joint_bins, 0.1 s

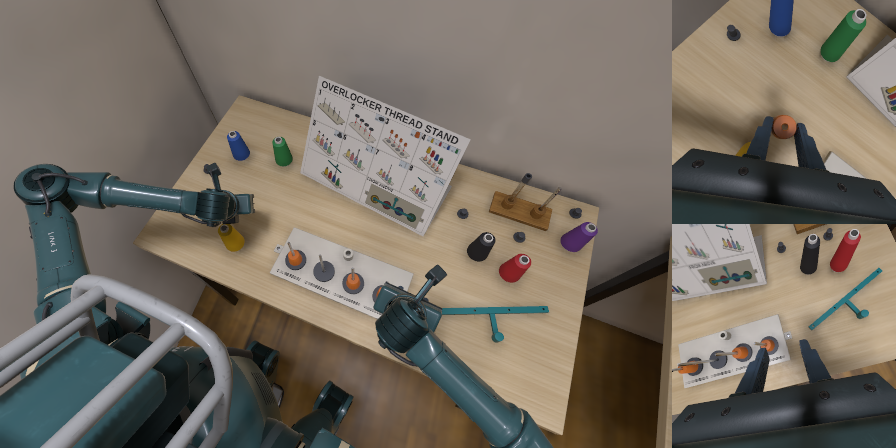R joints 79 63 -67 137 -112 94 70, 407 -220 213, 49 0 -87, 0 -100 0, 43. L joints 102 56 -115 122 -123 78 102, 466 277 115, 43 25 -87, 50 -87 0, 31. Torso joints 375. Base. Camera 181 -207 963, 37 24 -90, 46 -88 -5

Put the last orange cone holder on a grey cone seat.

127 128 127 128 127 127 128 101 127 117 133 127 131 130 129 0 130 128 128 128
